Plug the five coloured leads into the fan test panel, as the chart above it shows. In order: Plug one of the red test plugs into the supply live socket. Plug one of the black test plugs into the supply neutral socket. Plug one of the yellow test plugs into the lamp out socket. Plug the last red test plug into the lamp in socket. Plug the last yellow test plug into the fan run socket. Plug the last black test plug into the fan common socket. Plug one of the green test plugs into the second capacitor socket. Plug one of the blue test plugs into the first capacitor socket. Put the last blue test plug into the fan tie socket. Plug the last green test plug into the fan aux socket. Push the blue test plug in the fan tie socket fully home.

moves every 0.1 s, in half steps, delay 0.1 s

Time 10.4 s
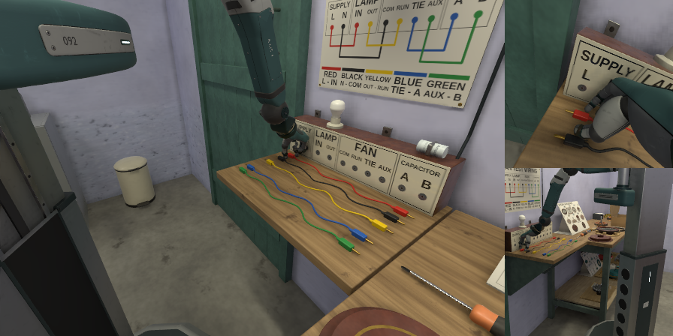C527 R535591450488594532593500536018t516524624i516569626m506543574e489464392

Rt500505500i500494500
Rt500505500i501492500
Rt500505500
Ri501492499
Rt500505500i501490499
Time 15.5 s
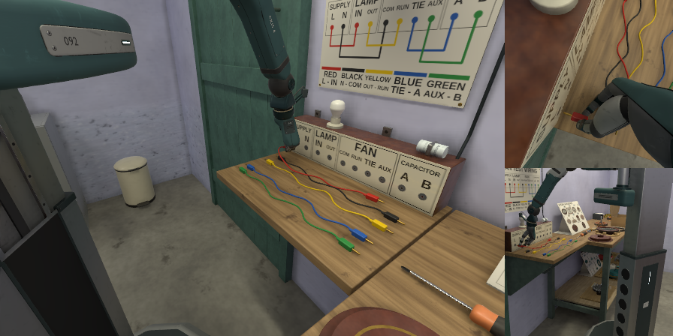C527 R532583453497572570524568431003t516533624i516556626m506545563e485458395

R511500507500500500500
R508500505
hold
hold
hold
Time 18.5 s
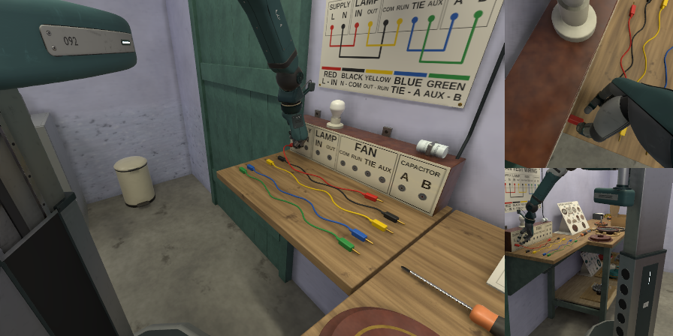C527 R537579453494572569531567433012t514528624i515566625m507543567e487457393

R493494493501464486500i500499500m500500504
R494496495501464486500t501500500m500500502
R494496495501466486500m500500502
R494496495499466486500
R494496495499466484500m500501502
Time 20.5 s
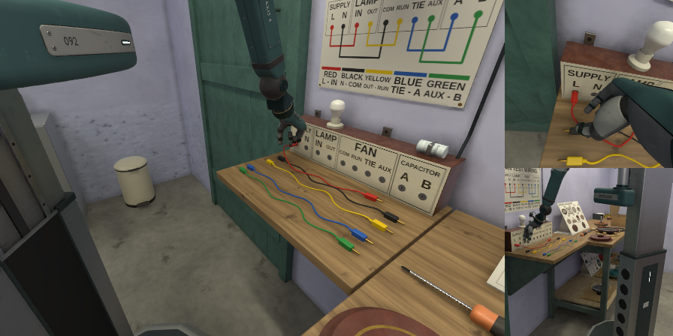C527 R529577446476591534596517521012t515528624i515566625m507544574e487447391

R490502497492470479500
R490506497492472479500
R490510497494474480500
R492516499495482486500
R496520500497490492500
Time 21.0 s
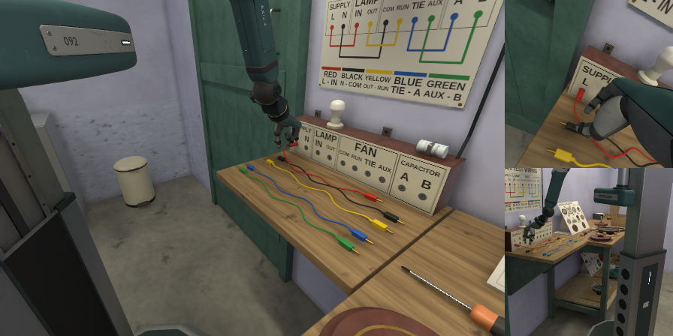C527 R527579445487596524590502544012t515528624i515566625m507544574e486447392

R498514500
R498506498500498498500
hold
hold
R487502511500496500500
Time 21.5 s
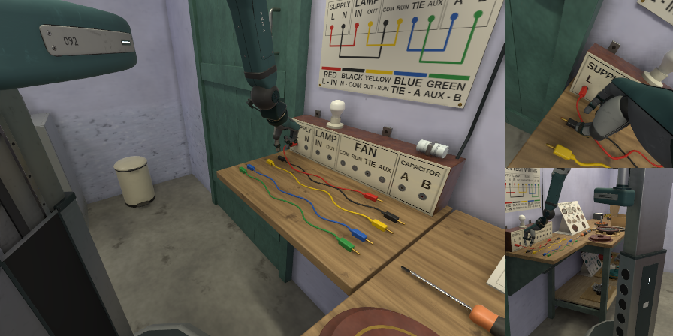C527 R527581445488597522588500547012t515528624i515566625m507544574e486450393

R472504521500494500500
R464512525498492500500
R466522521498492500500
R483528510
R502528498
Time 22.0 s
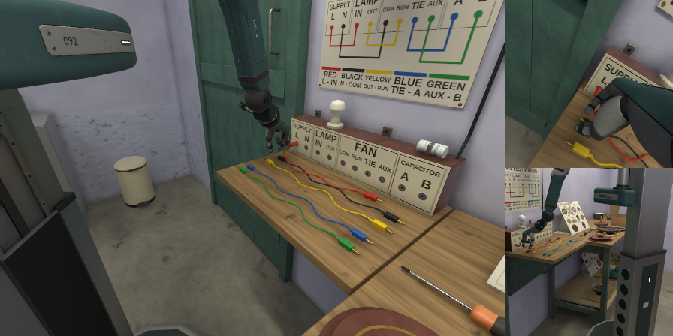C527 R520585450487597521585500552012t515528624i515566625m507544574e483452396

R517522490500504500500
R525512488502506500500
R525508484500506500500
R523508484500506500500
R517510487
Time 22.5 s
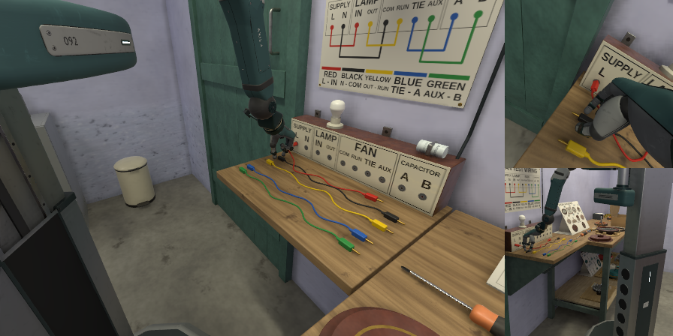C527 R524589447488597521587500549011t515528624i515565625m507544574e485457395

R513512489
R507508491500502500500
hold
hold
hold
Rt500505500i500496500
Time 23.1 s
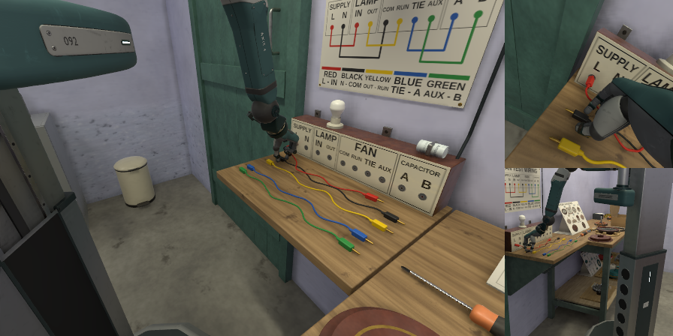C527 R527591445488597522588500548011t515528624i515565625m507544574e487459394

hold
Rt500505500i500496500
Rt500504500i501496500
Rt500504500i501496500
Rt500504500i500497500
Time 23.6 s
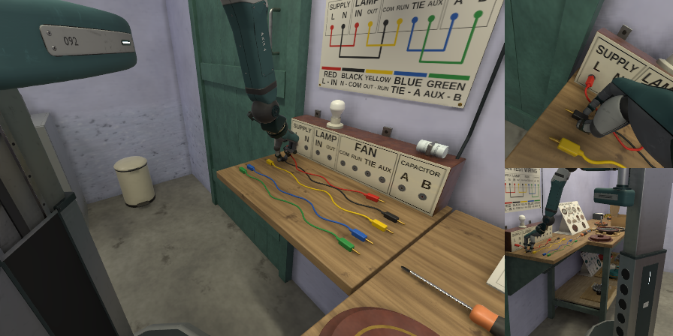C527 R527591445488597522588500548003t515534625i516560625m507544574e487459394

Rt500504499i500496499
Rt501512496i502488496m500500497
Rt501518494i503482494
Rt502518493i503482493m500500497
Rm500500497
Rt502518494m500500497
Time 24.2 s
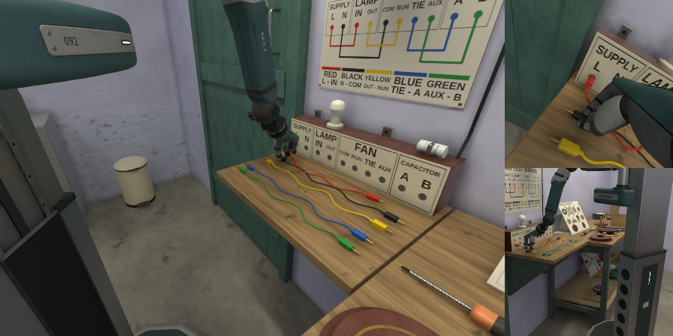C527 R527591445488597522588500548000t515536624i516558626m507544571e487459394

R500490500m500500497
R500472500500502502500m500500497
R502460498503508506500
R504462498503516514500m500500497
R506470496506524520500
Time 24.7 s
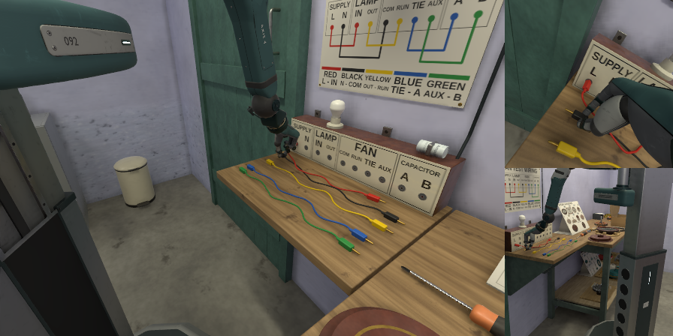C527 R527586445487597523589501545000t515535625i516558625m507544567e487454393

R505480494506528522500m500500497
R505486494506528522500
R505488494504530522500
R507488493504530522500
R505490492504530520500
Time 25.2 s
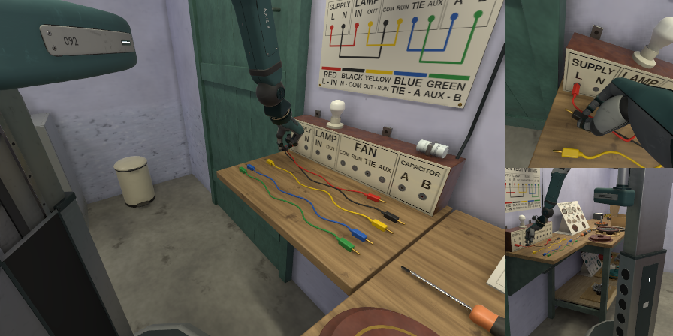C527 R527581444476592532596517523000t515536625i516558625m507544564e487449391

R505490492504530520500
R505490494504532520500
R505492494504532520500
R505494492504532518500
R505494492504532518500
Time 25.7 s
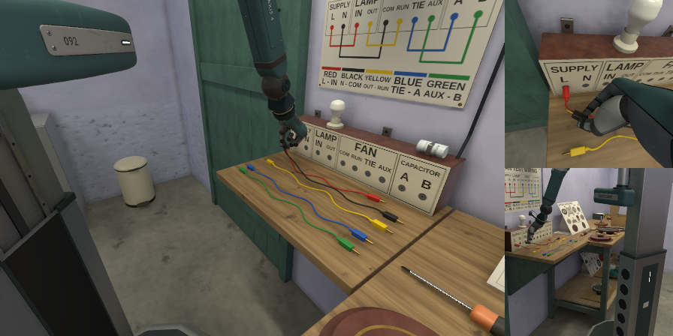C527 R528578443470585543594535496000t515536625i516558625m507544564e488446390

R503496492502532518500
R503498494502532518500
R503500494502532518500
R505502492501534516500
R505504490499534516500
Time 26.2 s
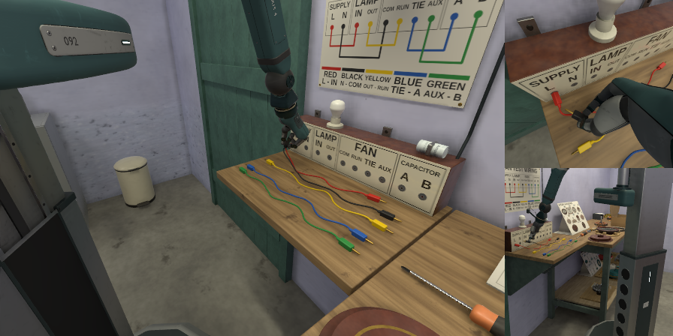C527 R529577442471579554582550471000t515536625i516558625m507544564e488445389

R503504492499534516500
R503506492499534516500
R505508494499534514500
R507510493497534514500
R512512499497532514500
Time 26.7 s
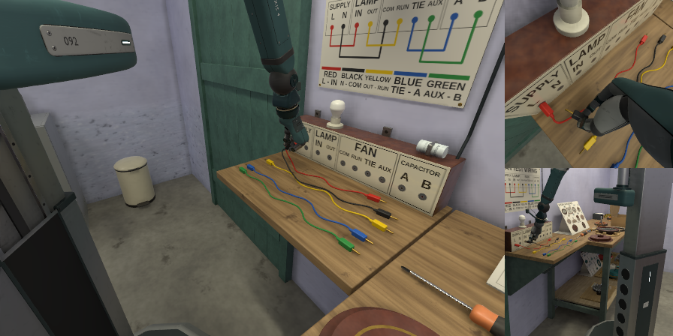C527 R531578440479575562561560448000t515536625i516558625m507544564e489446389

R516516505497530512500
R521518508499526508500
R523518512499518506500
R517514509498510504500
R508506505
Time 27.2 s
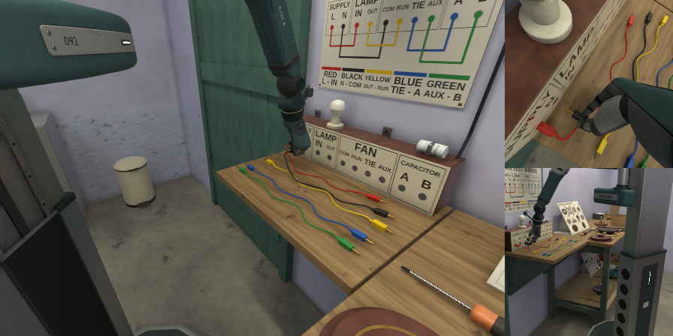C527 R536583441487575565539564434000t515536625i516558625m507544564e490453390

R502500502500502500500
hold
hold
R508498503500504500500
R515498507500506500500
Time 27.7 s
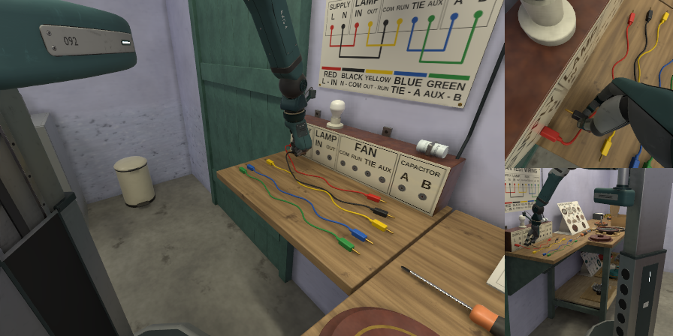C527 R537583442488575565537564433000t515536625i516558625m507544564e490455390

R517498509500504500500
R513500507500502500500
R511500507
R508500505
hold
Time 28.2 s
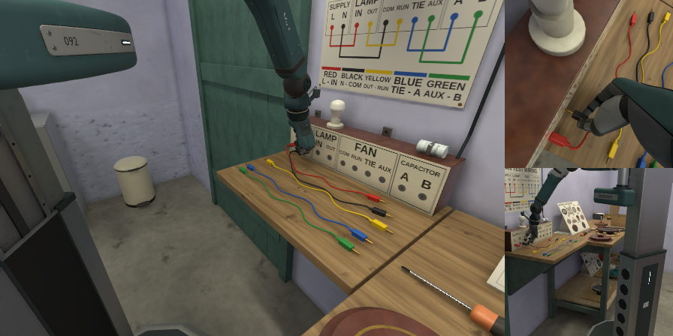C527 R540583444489575566535565432000t515536625i516558625m507544564e491458390

hold
hold
R504498506t503527488i505474488m500501500
R509498509t505535483i507467482
R513500509t505535482i507466481m500501499
R515500509t506534483
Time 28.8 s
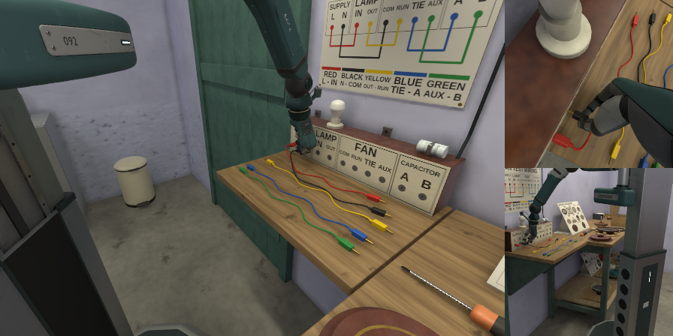C527 R541583445489575566535565432000t514537624i516558625m507545564e491459390

R511496513
R509490515
R513494513
R517500509
R513498511
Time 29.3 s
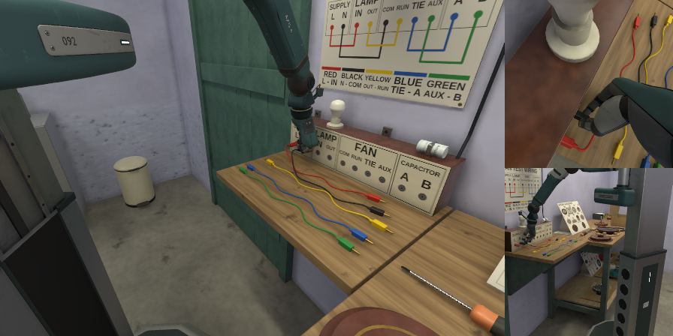C527 R543583447489575565535565432000t513537624i516558626m507545563e491461390

R507492515
R507496515
R507502513
R507500509
R509498507t510532484
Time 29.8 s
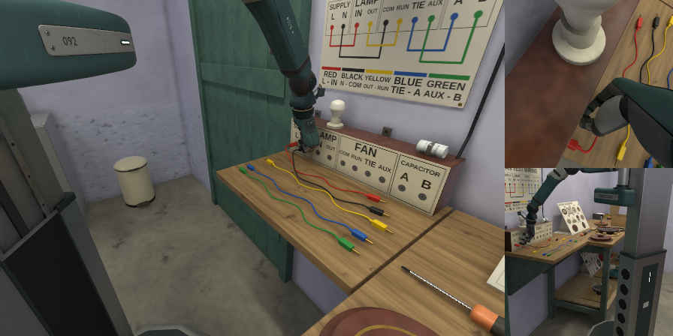C527 R544583447489575565534565432000t512538623i516559626m507545563e491463390

hold
hold
R504500504t508525489i505473487
R502500502t503509497i502490497
R502502502t500499500i500501500
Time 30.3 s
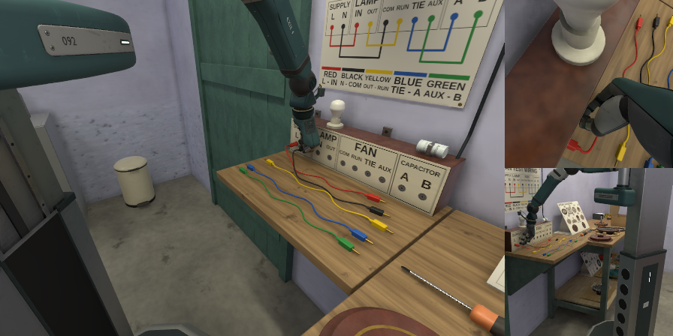C527 R544583447489575566535565432000t512538624i516558626m507545563e491462390

R502498500t499497500i499503500
R501486490t500496500i499505500
R500474478502496498500t502492500i499507499m500498503
R492472475501484494500t503493500m500499504
R484478479503474490500t503496501i500502500m499499507
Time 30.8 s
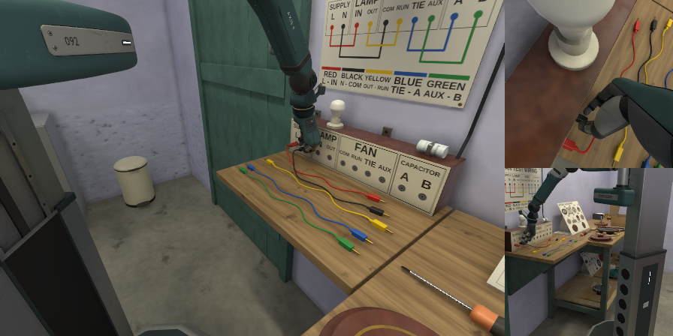C527 R544580445490575566536565433007t512532624i515564626m507545563e492458389

R481488488503468486500m499500504
R479494494501466486500t501500500
R480496496501464486500m500499504
R480496498501466486500
R478494498501466484500
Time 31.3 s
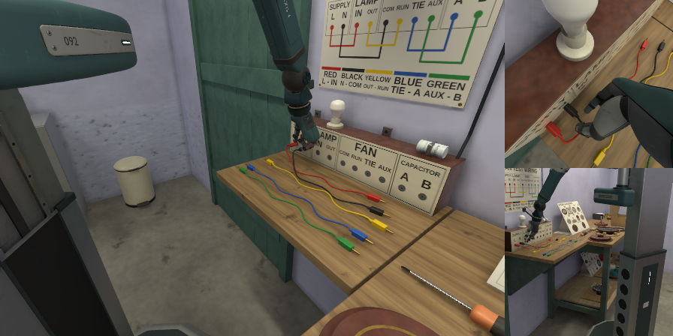C527 R539577442480575563561560448012t515528624i515566626m506543570e491449388

R478496498501466484500m500500502
R478498498499466484500m500501502
R478498500499466484500
R478498498498466482500
R476498498498468482500
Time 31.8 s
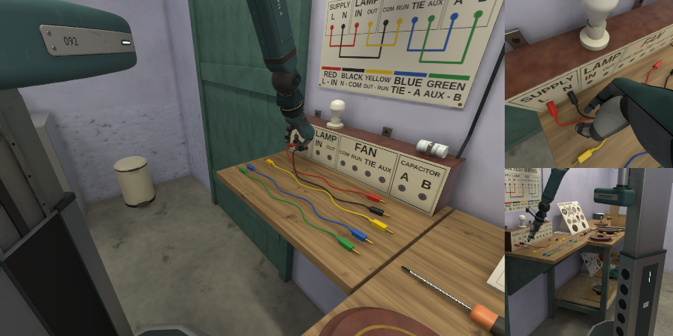C527 R533576441473579555582549470012t515528624i515566626m506543574e490445388

R478498498498468482500
R478500498496468482500
R478500500496468482500
R476500500496468482500
R476500498496468480500
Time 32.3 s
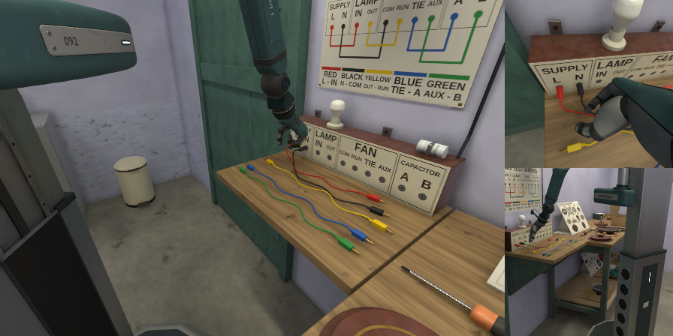C527 R528576440472585544594533496012t515528624i515566626m506543574e488443389

R476502498496470480500
R476502498496470480500
R476502500496470480500
R476502500494470478500
R474504498494470478500
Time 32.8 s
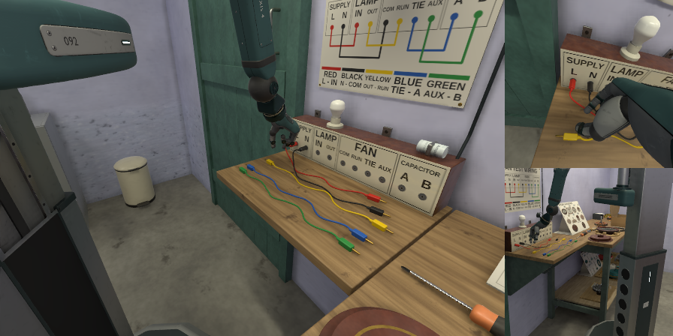C527 R522577439477591534596516522012t515528624i515566626m506543574e486442391

R476506498494472480500
R478510500494474480500
R484516499497482486500
R490522499499490492500
R496514500500496496500
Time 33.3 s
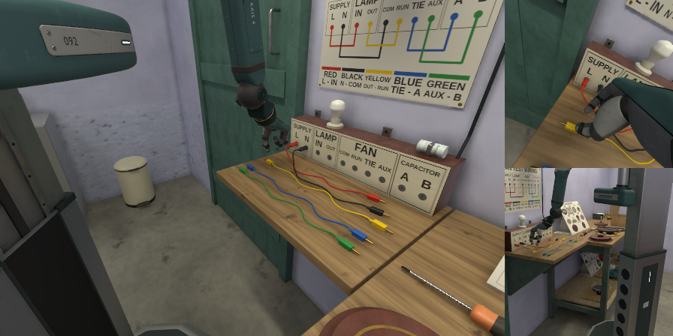C527 R517579438486596524589501545012t515528624i515566626m506543574e485444393

R498506500
hold
hold
R500514502498496498500
R498530502496494498500
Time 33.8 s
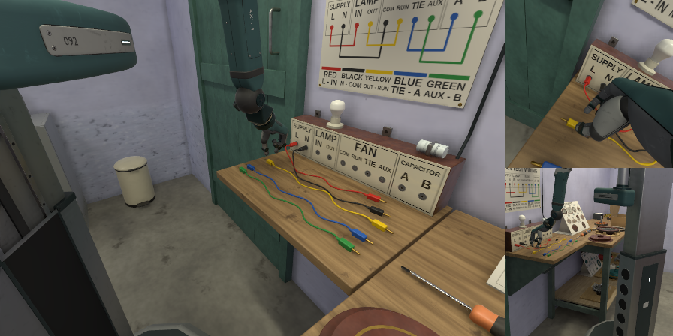C527 R516581438487596524589500546012t515528624i515566626m506543574e485446393

R498534502496494498500
R500530500
R500526500
R500524498
R500514498
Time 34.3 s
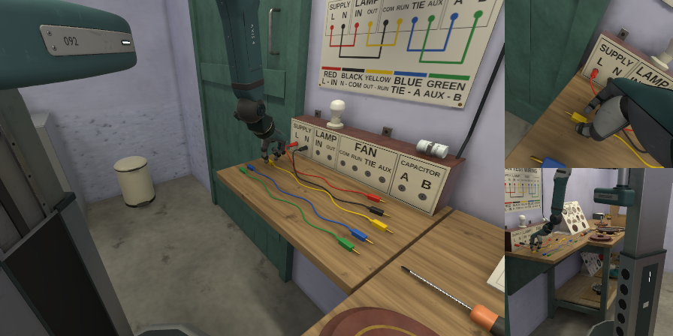C527 R516589438488597521587500550012t515528624i515566626m506543574e485453394

hold
R500500500
hold
Rt500504501i500494500
hold
Rt500504500i500493500
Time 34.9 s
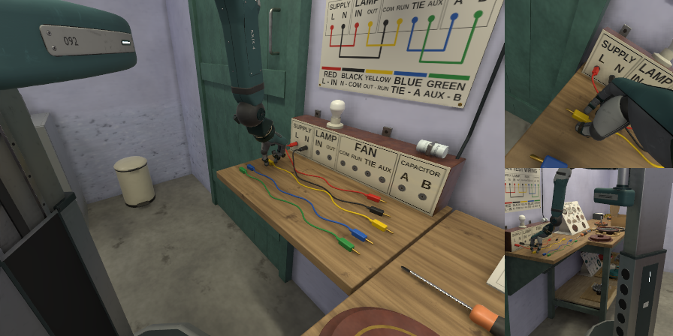C527 R516591438488597521587500550009t515529625i515564626m506543574e486455395

Rt500506500i501493500
Rt500506500i501493500
Rt500503500
Rt500507497i501492497m500500499
Rt501513495i502486494m500500497
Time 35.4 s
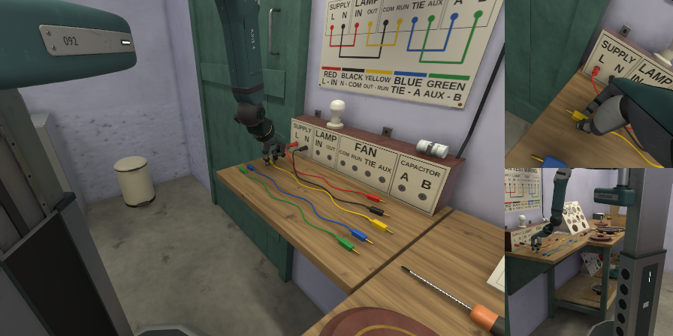C527 R516591438488597521587500550003t515533625i516557627m506543574e485455395

Rt502516494i503485493
Rt501511497i502491497m500500497
R500498500t500508498i501493498m500500497
R502480500m500500497
R504464498500504502500i501492497m500500497
